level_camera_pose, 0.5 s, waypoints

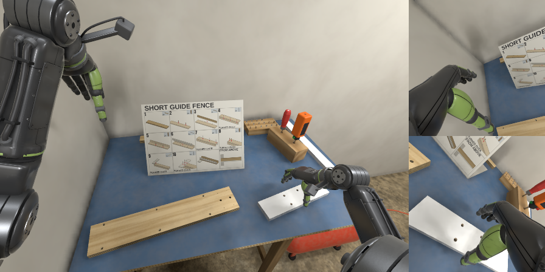R 329 597 418, 0 100 1, -38 -1 92, 92, tips 15 -7 124, 21 100 125, 4 101 125, -12 101 122, -28 101 104. L -251 230 406, 0 100 0, 46 0 -89, 96, tips 15 12 123, 21 -106 124, 4 -106 125, -13 -107 122, -28 -104 102. Base. Camera 1450, 0 63 78, 100 0 0
R582649354500600501462499592092t500500500i500500500m500500500r500500500l500500500 L437558351500600500546500411096t500500500i500500500m500500500r500500500l500500500 B500500500

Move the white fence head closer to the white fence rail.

R583658354500600501462499592092t500501500i500499500m500501500 L437557351500600500546500411096
